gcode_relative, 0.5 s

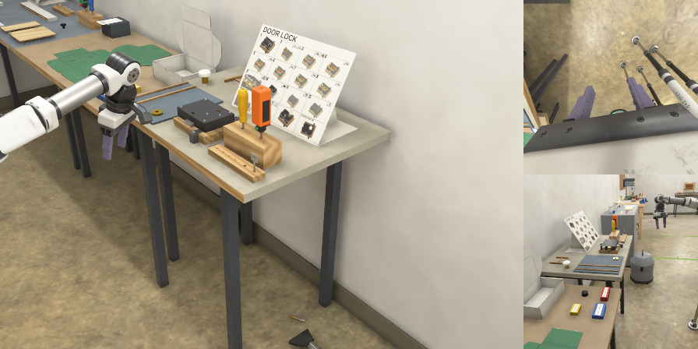R 532 -237 1021, -14 21 -97, -83 -55 0, 60. Base. Camera 47 -1458 1691, 53 68 -51, 78 -62 0

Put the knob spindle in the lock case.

G91 G1 X0.0 Y0.0 Z-41.0
